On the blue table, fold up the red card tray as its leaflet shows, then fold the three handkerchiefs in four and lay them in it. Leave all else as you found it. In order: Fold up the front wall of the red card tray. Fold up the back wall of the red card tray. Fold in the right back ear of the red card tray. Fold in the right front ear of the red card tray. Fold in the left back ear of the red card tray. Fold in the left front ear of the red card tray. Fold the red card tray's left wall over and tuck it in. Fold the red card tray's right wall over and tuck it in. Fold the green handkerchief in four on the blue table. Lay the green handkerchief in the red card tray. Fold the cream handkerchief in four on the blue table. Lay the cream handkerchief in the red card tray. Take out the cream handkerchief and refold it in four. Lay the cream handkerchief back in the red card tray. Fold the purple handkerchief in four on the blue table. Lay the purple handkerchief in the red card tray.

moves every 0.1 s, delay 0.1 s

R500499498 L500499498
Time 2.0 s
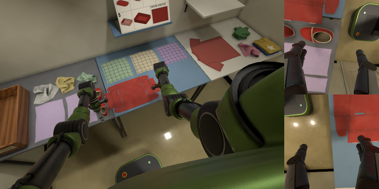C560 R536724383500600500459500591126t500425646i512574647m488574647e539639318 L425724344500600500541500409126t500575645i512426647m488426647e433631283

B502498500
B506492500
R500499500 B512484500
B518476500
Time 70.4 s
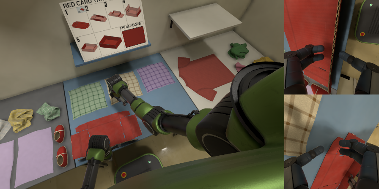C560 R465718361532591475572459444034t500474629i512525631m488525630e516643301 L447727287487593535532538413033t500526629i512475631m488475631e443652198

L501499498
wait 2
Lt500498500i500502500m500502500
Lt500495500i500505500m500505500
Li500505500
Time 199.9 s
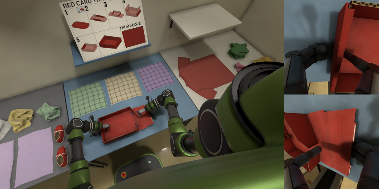C560 R501728341453586482580550532046t500468630i512531630m488531630e545654278 L430731313507600503593492537053t500541641i512472635m488472635e442655227

Lt500511505
Lt500507503i500493505m500493505
Li500492504m500491504
Li500491504m500490504
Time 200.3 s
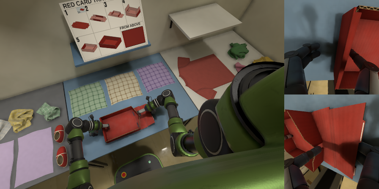C560 R501728342453586482580551532046t500468630i512531630m488531630e544654279 L430730313507600503593493537073t500553646i512463644m488463644e442655228

Li500490503m500489503
Lt500500499i500489502m500488502
L498506497t500499499i500489502m500487502
L498503497t500498499i500488501m500487501
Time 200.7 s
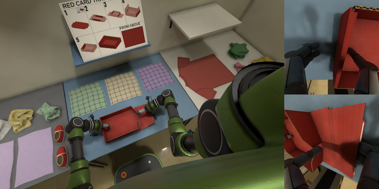C560 R501728342453586482580551532046t500468630i512531630m488531630e544654279 L430729313506600503593494537075t500553646i512461645m488462645e442655227

L498498497500500499500t500496499i500487501m500486501
L499490497t500494499m500487500
L500480497499500500500t500493499m500492500
L502470498499500501500t500495499i500503499m500503499
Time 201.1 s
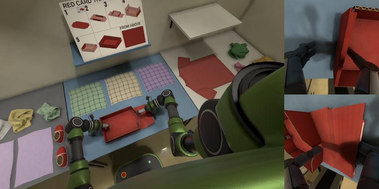C560 R501728341453586482580550532046t500468630i512531630m488531630e545654278 L431726313506600503593494537081t500547645i512449646m488448646e443655226

L504466498499500502500i500507499m500508499
L507467498499500503500i500507499m500508499
L512472499m500505500
L520482500499500502500
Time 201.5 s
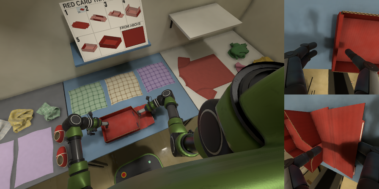C560 R501728341453586482580550532046t500468630i512531630m488531630e545654278 L432716312503600501593497537072t500544644i512456645m488455645e444655224

L529491500499500502500
L535497500
L537500500
L536501500500500501500
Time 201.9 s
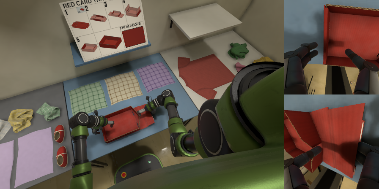C560 R501728341453586482580550532046t500468630i512531630m488531630e545654278 L443713313500600500593500537071t500544644i512456645m488457645e445655221

L534504500
L526512500500500501500
L518521499
L511526499
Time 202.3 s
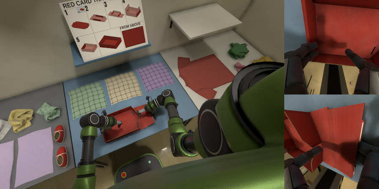C560 R501728341453586482580550532046t500468630i512531630m488531630e545654278 L452716313499600500593501537071t500544644i512456645m488457645e445655221

L506527498
L504522498
L502516498
L501509499
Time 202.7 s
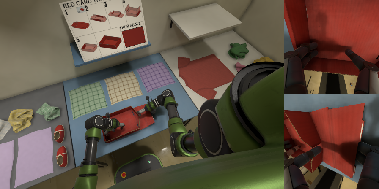C560 R501728341453586482580550532046t500468630i512531630m488531630e545654278 L455725313499600500593501537071t500544644i512456645m488457645e445655221

hold
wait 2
L500500499
L501504499
L502509500
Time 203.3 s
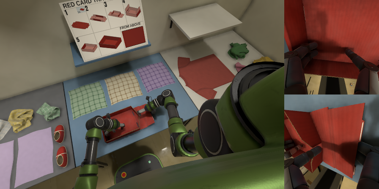C560 R501728341453586482580550532046t500468630i512531630m488531630e545654278 L455726313499600500593501537071t500544644i512456645m488457645e444655221

L502513500
L502514500
L502513500
Ri500499500m500499500 L501512499i500501500
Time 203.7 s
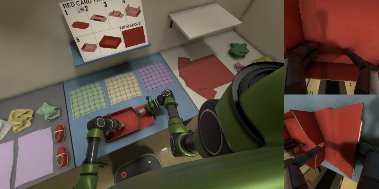C560 R501728342453586482580550532046t500468630i512532631m488532631e545654279 L456729314499600500593500537070t500543644i512456645m488456645e444655223

L500510499i500502500
L500508499i500503501m500503501
Lt500503501i500504501
Lm500504501
